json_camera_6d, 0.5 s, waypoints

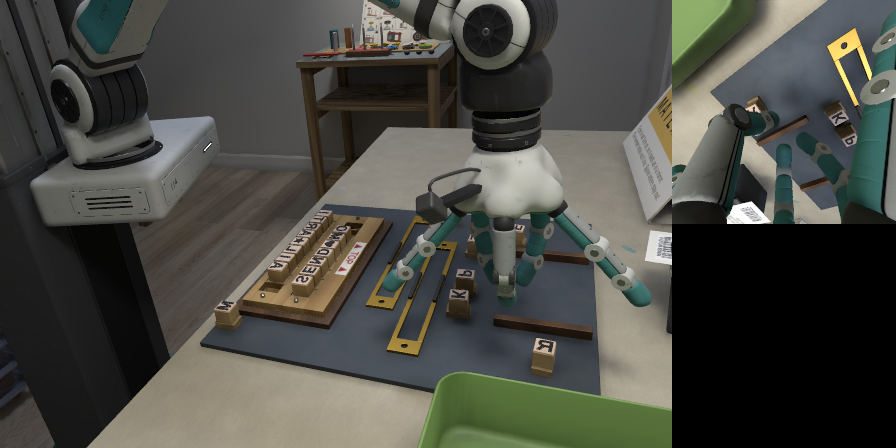R 177 59 550, 14 90 41, 33 -43 84, 28, tips 0 -22 147, 113 -37 129, 13 18 146, -13 18 147, -113 -37 129. Base. Camera 408, -10 -89 -45
{"arm": {"position": [0.177, 0.059, 0.550], "rotation": [-0.934, -0.013, 0.357, 0.326, -0.434, 0.840], "gripper": 0.028, "thumb": [0.000, -0.022, 0.147], "index": [0.113, -0.037, 0.129], "middle": [0.013, 0.018, 0.146], "ring": [-0.013, 0.018, 0.147], "little": [-0.113, -0.037, 0.129]}, "base": [0.000, 0.000, 0.000]}

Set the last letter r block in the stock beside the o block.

{"arm": {"position": [0.208, 0.099, 0.525], "rotation": [-0.979, 0.088, 0.186, 0.131, -0.435, 0.891], "gripper": 0.028, "thumb": [0.000, -0.022, 0.147], "index": [0.113, -0.036, 0.130], "middle": [0.013, 0.018, 0.146], "ring": [-0.013, 0.018, 0.147], "little": [-0.114, -0.037, 0.129]}, "base": [0.000, 0.000, 0.000]}
